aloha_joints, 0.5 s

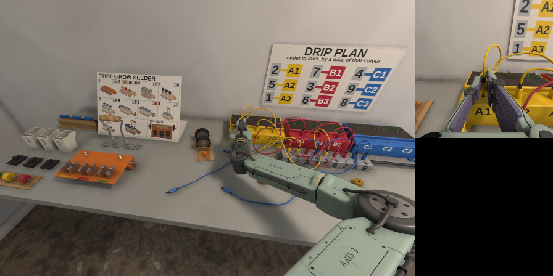R joints 57 91 -108 109 -14 -54 -72, 931 -28 99, 100 0 -5, 0 -100 2, 11. Torso joints 607. Base. Head 9 38. Camera 241 14 549, 78 12 -62, 16 -99 0
[0.987, 1.593, -1.885, 1.904, -0.250, -0.940, -1.253, 0.09, 0.607, 0.000, 0.000, 0.000, 0.159, 0.665]

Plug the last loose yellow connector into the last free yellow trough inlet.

[0.986, 1.581, -1.894, 1.896, -0.253, -0.929, -1.249, 0.00, 0.607, 0.000, 0.000, 0.000, 0.159, 0.665]
